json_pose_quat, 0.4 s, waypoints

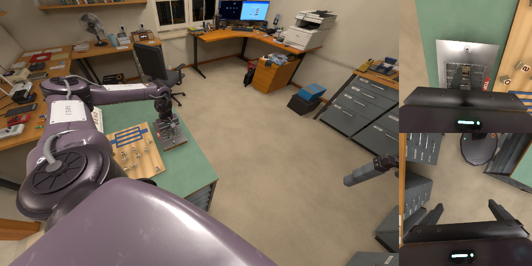R 387 -217 380, 0 0 -100, 0 100 0, 110. L 430 473 58, 0 0 -100, -89 46 0, 18. Base. Head 35 50. Camera 118 46 661, 52 37 -77, 57 -82 0
{"right": {"position": [0.387, -0.217, 0.380], "rotation": [0.001, 0.000, -1.000, 0.000], "gripper": 0.110}, "left": {"position": [0.430, 0.473, 0.058], "rotation": [0.000, -0.518, 0.855, -0.002], "gripper": 0.018}, "base": [0.000, 0.000, 0.000], "head": [0.612, 0.873]}

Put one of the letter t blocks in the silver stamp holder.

{"right": {"position": [0.386, -0.217, 0.380], "rotation": [0.000, 0.000, -1.000, 0.000]}, "left": {"position": [0.430, 0.472, 0.055], "rotation": [0.002, -0.517, 0.856, -0.001], "gripper": 0.010}, "base": [0.000, 0.000, 0.001], "head": [0.598, 0.873]}
